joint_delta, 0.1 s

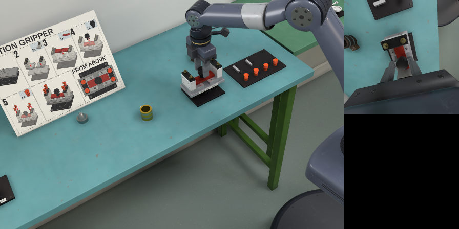R joints -19 49 54 0 77 -63, 606 189 105, 0 0 -100, -99 13 0, 38. Torso joints 471. Base. Camera -203 880 1030, 57 -38 -73, -63 -77 -9

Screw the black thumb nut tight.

R500499503500498232500 B500500500
